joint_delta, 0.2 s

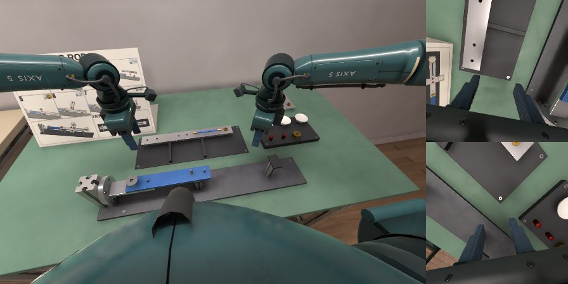R joints 104 50 -112 113 -85 76 3, 417 -209 101, -1 1 -100, 84 -54 -1, 40. L joints 108 35 -118 98 -78 71 -33, 476 165 106, 0 1 -100, -100 0 0, 57. Torso joints 422. Base. Head -10 50. Camera 105 -13 485, 63 -11 -77, -17 -98 0

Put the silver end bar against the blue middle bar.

R502560475467489492249500 L472409502429513479518500 B500500500
